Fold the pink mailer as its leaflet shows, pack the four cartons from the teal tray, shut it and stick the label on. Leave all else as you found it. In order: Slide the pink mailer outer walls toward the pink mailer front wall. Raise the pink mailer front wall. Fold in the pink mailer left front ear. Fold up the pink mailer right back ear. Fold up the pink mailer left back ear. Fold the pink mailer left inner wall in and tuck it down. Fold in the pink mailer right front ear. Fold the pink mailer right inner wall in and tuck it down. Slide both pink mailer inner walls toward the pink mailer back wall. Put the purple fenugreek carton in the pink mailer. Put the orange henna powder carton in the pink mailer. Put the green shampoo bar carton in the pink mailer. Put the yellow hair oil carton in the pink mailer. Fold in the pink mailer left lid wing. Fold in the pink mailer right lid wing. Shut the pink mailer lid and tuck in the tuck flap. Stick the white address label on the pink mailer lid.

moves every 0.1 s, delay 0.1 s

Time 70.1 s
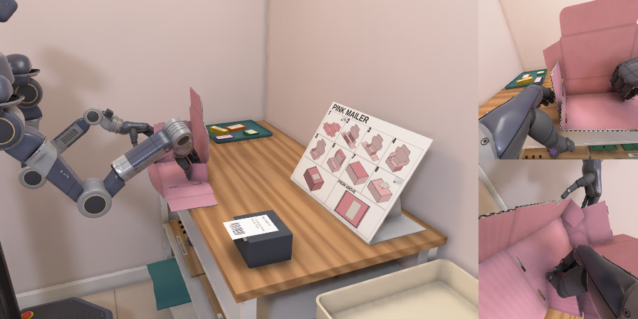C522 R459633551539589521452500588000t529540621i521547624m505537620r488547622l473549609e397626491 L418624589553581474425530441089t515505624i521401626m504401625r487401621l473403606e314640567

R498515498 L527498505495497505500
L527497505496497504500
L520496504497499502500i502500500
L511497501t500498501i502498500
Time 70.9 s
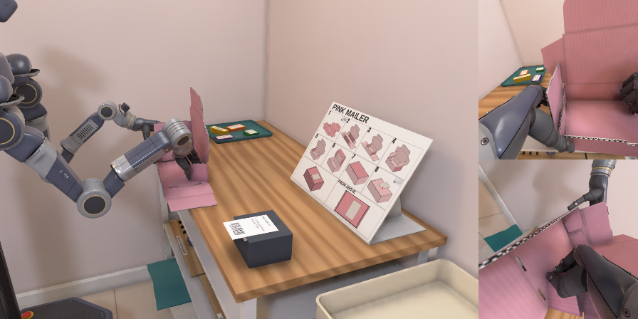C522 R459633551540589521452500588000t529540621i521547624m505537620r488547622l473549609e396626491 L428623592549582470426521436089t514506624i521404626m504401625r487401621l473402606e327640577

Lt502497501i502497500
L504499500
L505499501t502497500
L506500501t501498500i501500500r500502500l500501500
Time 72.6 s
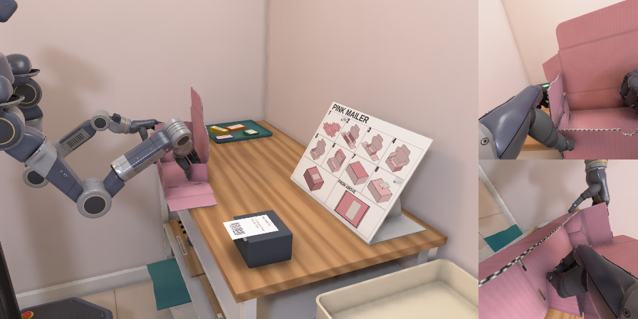C522 R459633551539589521452500588000t529540621i521547624m505537620r488547622l473549609e396626491 L428619591565575492433552446087t514504624i519402625m504403625r487407621l473407608e314640568

L502495490517507498500
L504496490516508502500l500499500
L505498490515508505500
L506500490514507509500t501499500
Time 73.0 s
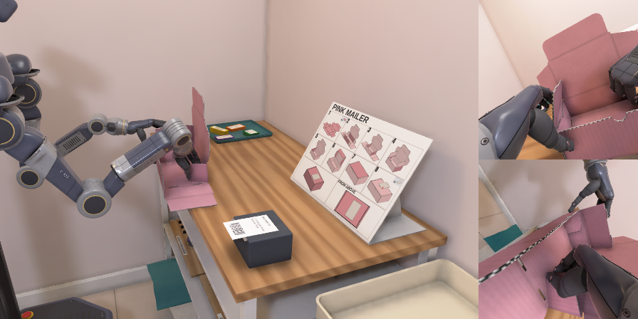C522 R459633551540589521452500588000t529540621i521547624m505537620r488547622l473549609e396626491 L429618588565576504429562467087t514505624i518402625m504403625r487409621l472408608e315640568

L507502491514505512500
L508503491512506513500
L508505492509508514500
L508507493507509514500
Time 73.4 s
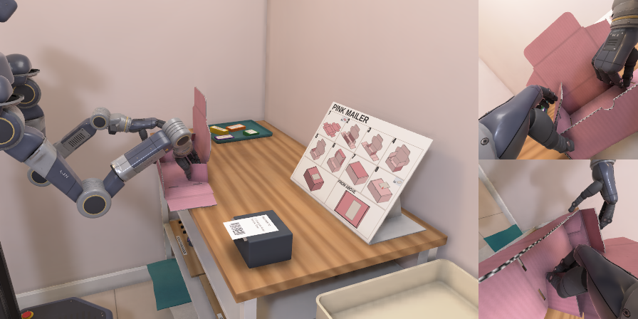C522 R459633550540589521452500588000t529540621i521547624m505537620r488547622l473549609e396626491 L430619585552584514417554485087t515505624i518403625m504403625r487409621l472407608e325640575

L507508493506510515500
L507508493507511515500e529492521
L506509493507511515500
L505510494507509515500
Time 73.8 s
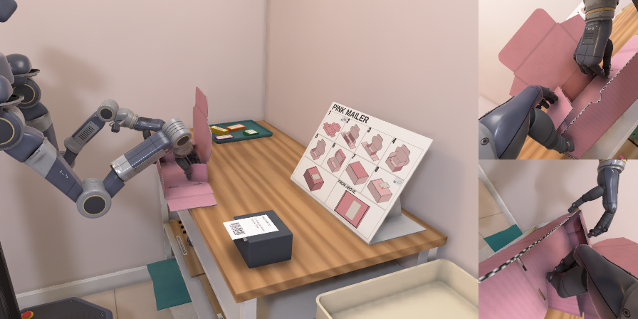C522 R459633550540589521452500588000t529540621i521547624m505537620r488547622l473549609e396626491 L432621583536592516407536502088t515506624i519402625m503403625r487409621l472407608e337637583

L505510494508509515500
L504511495508507516500i501501500
L504511496507505516500
R498515500 L503508499504502510500
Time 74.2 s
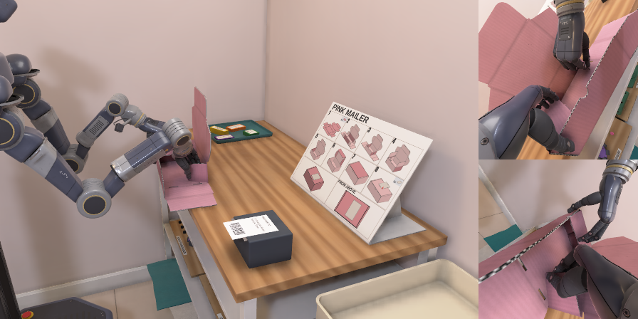C522 R459633550540589521452500588000t529540621i521547624m505537620r488547622l473549609e396626491 L433625580517595524402514517088t515505624i521404625m504402625r487408621l472407608e348632588

hold
hold
L501502501500500501500
hold
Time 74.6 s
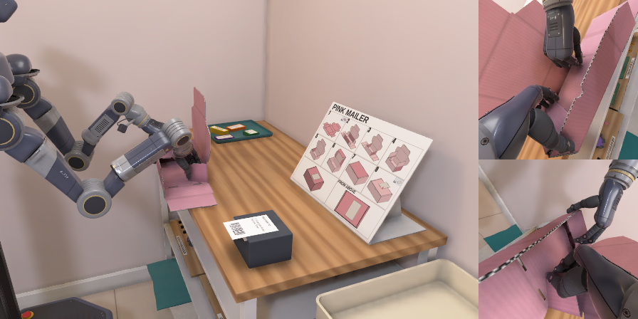C522 R459633550539589521452500588000t529540621i521547624m505537620r488547622l473549609e396626491 L433626580513596526402508518087t515506624i521404625m504403625r487408621l472407608e349632588

L501502501500499501500
L502502502499497502500
L503503503498495504500
L503506502501496508500
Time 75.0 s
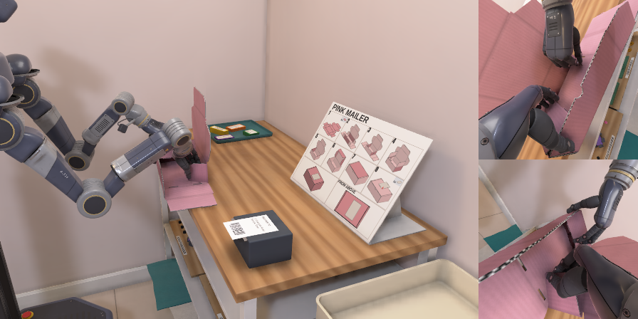C522 R459633550540589521452500588000t529540621i521547624m505537620r488547622l473549609e396626491 L433626580510596526402506517087t515506624i521404625m504403625r488408621l472407608e350631588

L502508502503497512500
L502508503503495514500
L502507504501493513500
L501506505499491511500
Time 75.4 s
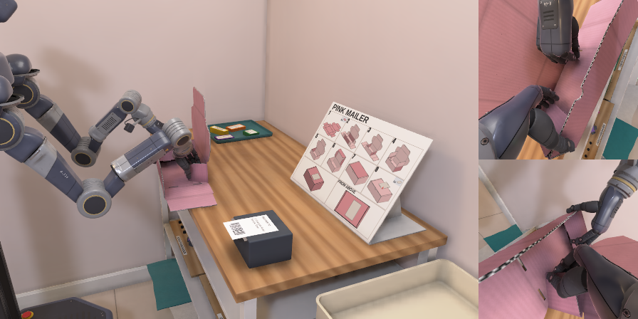C522 R459633550539589521452500588000t529540621i521547624m505537620r488547622l473549609e396626491 L433629581493595530401489511088t515506624i521404625m504403625r488408621l472407608e358626589

L501506506497489510500
L501505508496487508500
L501504508495487505500
L501503507497491503500
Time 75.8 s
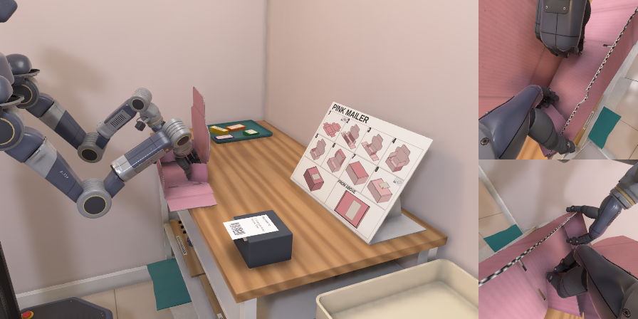C522 R459633550539589521452500588000t529540621i521547624m505537620r488547622l473549609e396626491 L433630582477595523403477497089t515507623i521404625m504403625r488408621l474406607e363623589

L501503506499495502500
hold
hold
L492502507501504499500
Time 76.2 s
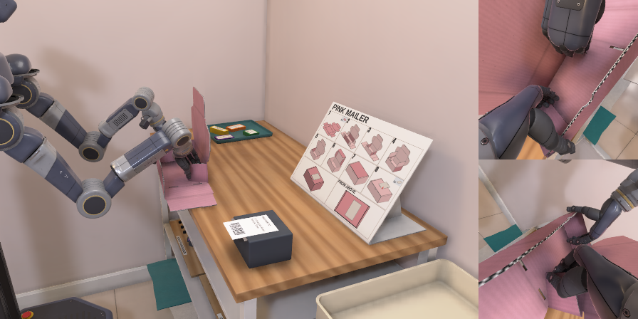C522 R459633550539589521452500588000t529540621i521547624m505537620r488547622l473549609e396626491 L433630582476595521403476494089t515508623i521404625m504403625r488407621l476405607e363623589

L484500509502511496500
L483500510503513495500i500498500m500499500r499495501l497497499
L486500511503513494500t500501500m500498500l497496498
L490501512503513494500t500501500r498496501l496496498
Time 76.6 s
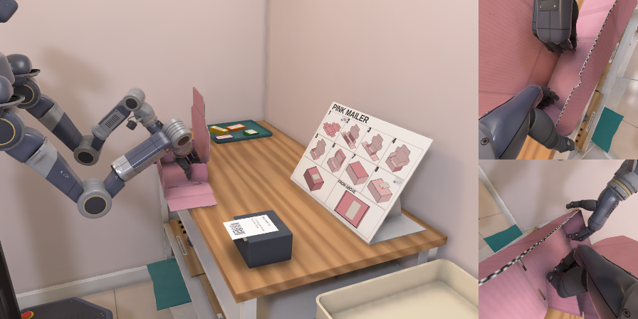C522 R459633550539589521452500588000t529540621i521547624m505537620r488547622l473549609e396626491 L428630584487595528402483512086t515504624i521403625m504403625r489402621l474402606e357627590

L494502512504514493500m500499500r498499500
L496502512504514493500
L497501513504514493500r497502500l496498499
L500501514504514493500
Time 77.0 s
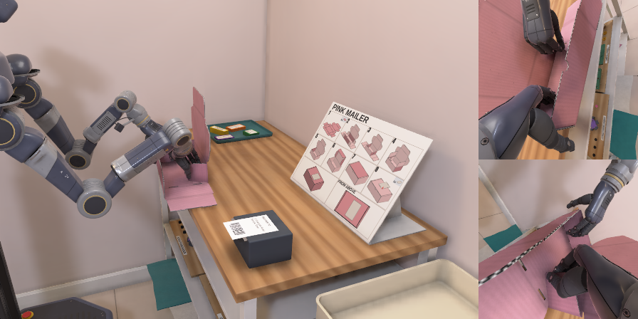C522 R459633550539589521452500588000t529540621i521547624m505537620r488547622l473549609e396626491 L426631589506594534408492538089t515505624i521402625m504401625r488398621l473401605e346632591

L503501515503514493500r498504501l496498499
L505501515503514493500
L506502515504514493500r498504501
L507501515504514493500r498504501
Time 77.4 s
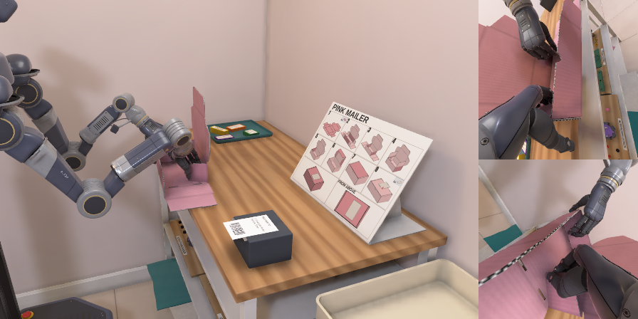C522 R459633550539589521452500588000t529540621i521547624m505537620r488547622l473549609e396626491 L428631593524590535419498559089t515505624i521402625m504401625r488399621l471402606e341634592

L508501516503514493500r498505500
L509501515503515493500l501498499
L509501515504515493500l502499499
L509501516504514493500m500501500r499504501
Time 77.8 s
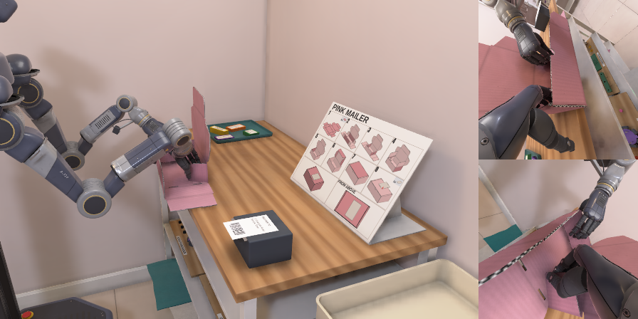C522 R459633550539589521452500588000t529540621i521547624m505537620r488547622l473549609e396626491 L432631598542585531437502577089t515505624i521402625m504400625r487400621l471402605e339634594

L510501516504514493500
L510501515504514493500r500504501
L510501515504514493500m499503500r500504501
L511500515504515493500
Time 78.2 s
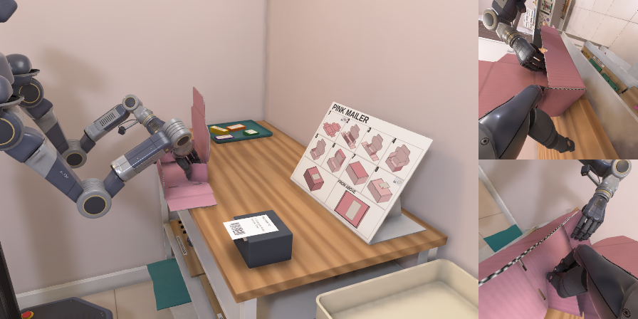C522 R459633550539589521452500588000t529540621i521547624m505537620r488547622l473549609e396626491 L437631602557579524458503591091t515505624i522398624m504399625r486402622l473404607e340632597

L510500514503513494500i499504501m499504500e504492515
L506500510502508496500i499505501r501500500
Lm500503500r501497500
Li500506502m500502501
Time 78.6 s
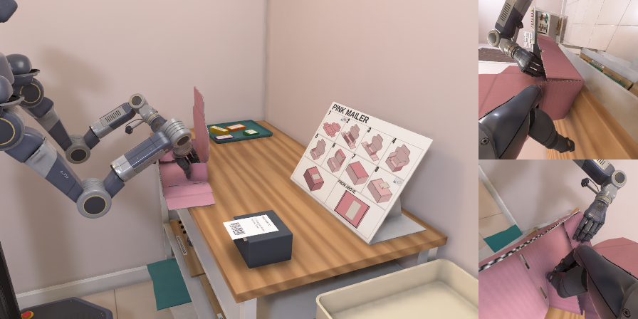C522 R458633551539589522452500588000t529540620i521547625m505538620r488547622l473549609e396626491 L440630604565574517471503596090t515505624i521399625m503402625r487403622l473404607e341630601

Li500506502
L501503506t500494500i500505501r500503499l499505502
L506506503500500500500i500502500m501500500
L510508501500502500500t500494500r500504500l500506502
L509508497t500494500r500505500l500505500
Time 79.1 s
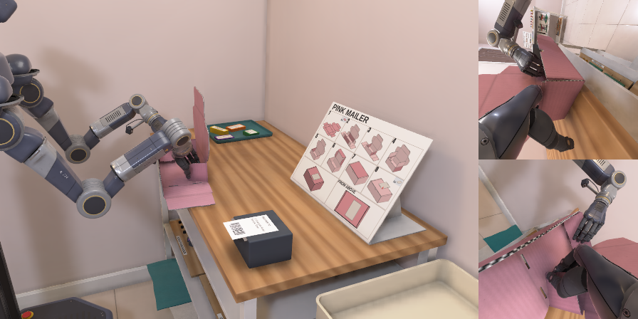C522 R458633551539589522452500588000t529540620i521547624m505538620r488547622l473549609e396626491 L441631603565574517472503596084t515500624i521400625m504402626r487405621l473411609e342629602

L506507494t500494500i500501501r500505500l500502500
L505506492t500494500r500505500l499500499
L504505492t499495500r500505500l499497498
L503504493t499495500r500505500l499497498
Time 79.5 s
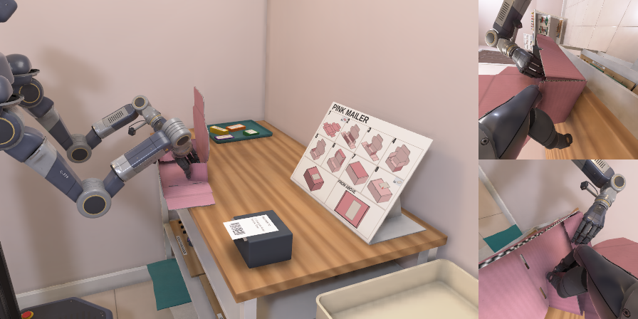C522 R458633551539589521452500588000t529540620i521547624m505538620r488547622l473549609e396626492 L443632601565575515473504596077t516493624i521400626m504402625r487410622l474418611e343629601

R499513498 L503503496t500495500i500499500r500505500l499497498
R500510498499500503500 Lt500496500r500505500l499492498
R501505499498500505500 Lt500496500r500505500
R501501499498500506500 L500500501t500496500r500501500
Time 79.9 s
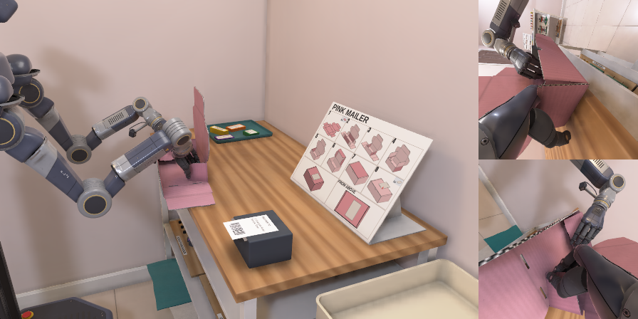C522 R458633551537591520452500588000t529540620i521547625m505538620r488547622l473549609e398625492 L444632599565574516473503596073t515488624i521399626m504402625r487416622l473414610e343630600

R501497499499501505500 L499500502r500499500
R501497499 L499500502498500499500t500497500
R500499499501500501500 L499500502495500499500t500497500
L498500502496499499500
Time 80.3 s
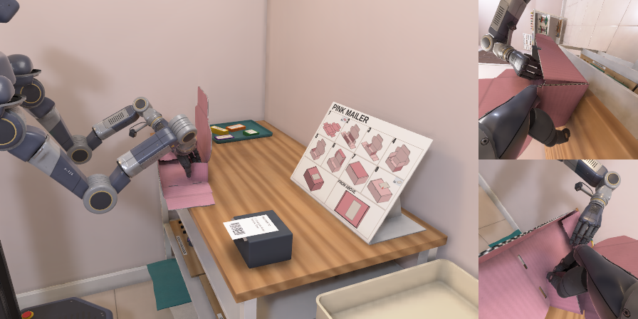C522 R459632551532593518452499588000t529540620i521548625m505539621r488547622l473549609e400623493 L444632599565574514473505596069t515485624i521399625m504402625r487415622l473410609e342630600

Lt500498500
Lt500498500
Rt492530484 Lr500501500
hold
Lt500497500i500504501m500502500r500492500l500495498
Lt501483497i500512503m500506500
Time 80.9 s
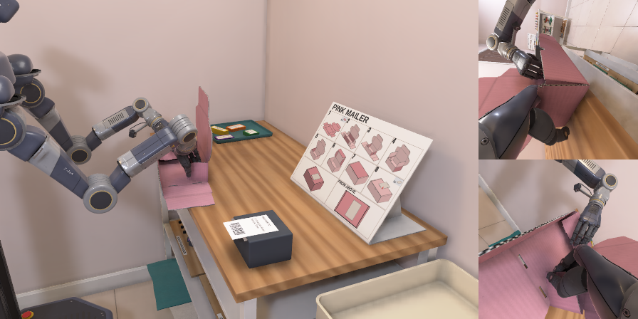C522 R459632551531593519452499588000t529540621i521548625m505539621r488547622l473549609e400623493 L444632599566574513472508596066t515482624i521398625m504402625r487414622l473410609e342630600

L499501501499500499500t503468490i499521503m500511500
L499501501496500498500t504463485i499526502m500512499
L499501502495500499500t503475489r500503500
Lt502479490i500521497m500511499r501506500l499503501
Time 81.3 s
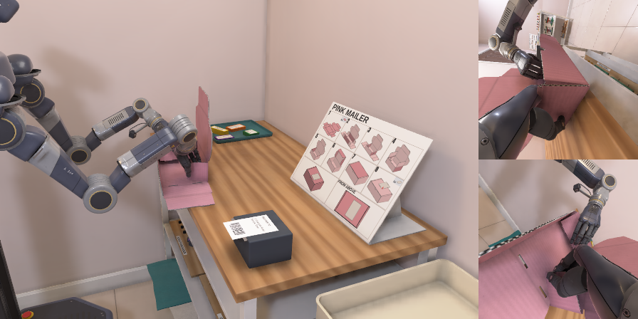C522 R459632551531593519452499588000t529541621i521548625m505539621r488547622l473549609e400623493 L444632600566574511472511595029t517458618i520414628m504414625r487406622l473406607e342630599

L499500501499501499500t503478489i500519496m500509499r501506500
Lt503477488i500519496m500509499r500506500l499503501
Lt503475487i500517496m500507499r500506500l500501500
Lt504472485i500520495m500510498r500506500
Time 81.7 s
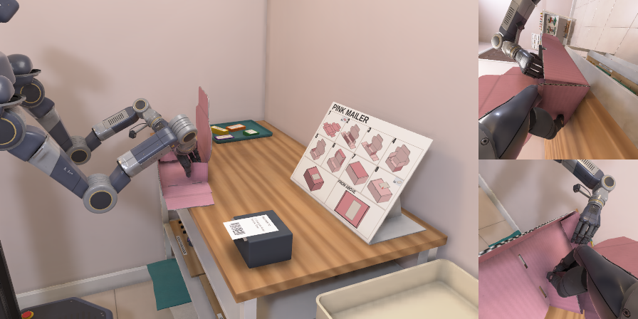C522 R459632551531593519452499588000t529541621i521548625m505539621r488547622l473549609e400623493 L444632600566575510472512595021t517456619i521420626m504421625r488414622l473413610e342630599

Lt504472485r500506500
Lt504471484m500510498r500506499
L500501499503502500500t504471483r500506499
L500501499507502501500t504471483i499518497m500510498r500506499
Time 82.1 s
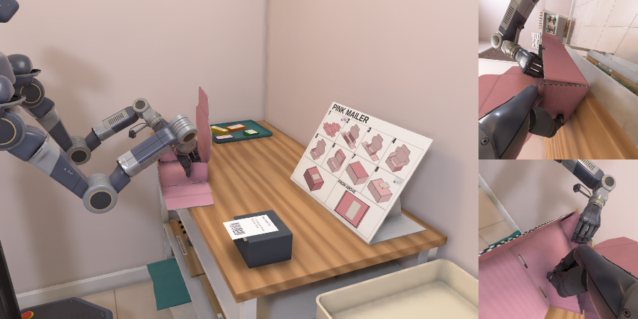C522 R459632551531593519452499588000t529541621i521548625m505539621r488547622l473549609e400623493 L444632600565575511471511595016t517454620i521423625m505423625r488421621l474415610e342630600

L500501498506502500500r500505500
Lt504472483m500510497r500505500
Li499517496m500510497r500504500l499497499
Lt504471482r500504500
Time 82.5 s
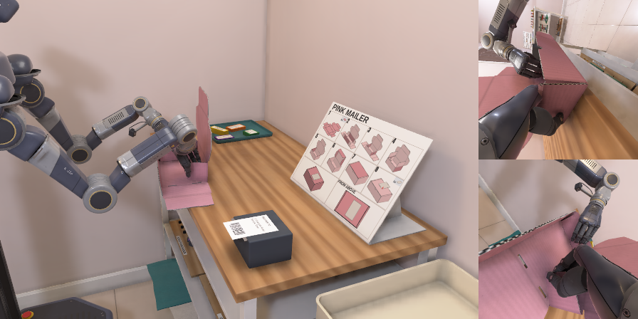C522 R459632551531593518452499588000t529541621i521548625m505539621r488547622l473549609e400623493 L443632601564575516471503596012t517452620i521425625m504425624r488426621l474415610e342630600

hold
L499501500496501498500r500504499
L499501502491501497500t505471481r500505499
Rt492529484m500495497 L499501503492501496500
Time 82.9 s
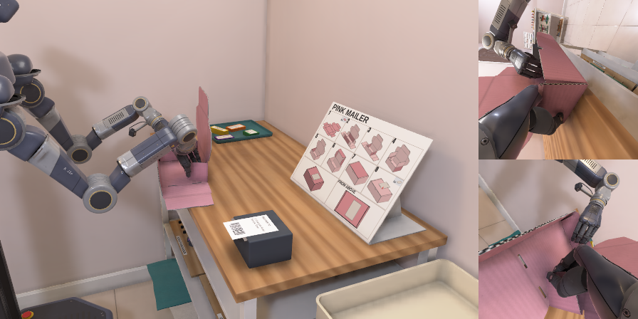C522 R459632551531593519452499588000t529541621i521548625m505539621r488547622l473549609e400623493 L443632601565575514472507596011t516451620i520426625m504426624r488426621l473416610e342630600

hold
Li500515497m500510497
hold
hold
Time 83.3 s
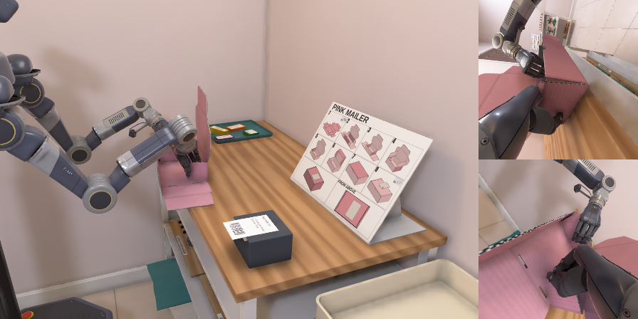C522 R459632551532593519452499588000t529541621i521548625m505539621r488547622l473549609e400623493 L443632601565575510472512595010t516451620i521426625m505426625r488426622l473416610e342630600

L500501500503501499500
L500501500507501500500
L500501500506500499500t505471481i500516496m500512497
Lr500506498
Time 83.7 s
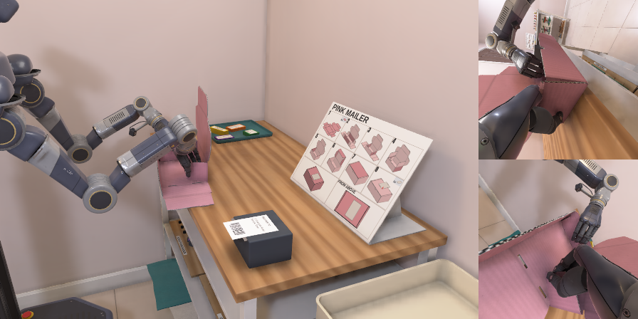C522 R459632551532593519452499588000t529541621i521548625m505538621r488547622l473549609e400623493 L443632602564575515472504596005t517448619i521429625m505428624r488427621l473416610e343629601

L500501498501501498500r500507498
Lt505472481m500510497
Lt504476484i499511497m500509497r500505499
Lt502489494i500504499m500504499r500502500l500499500
L500501498501501498500t500501500i500499500m500499500r500499500
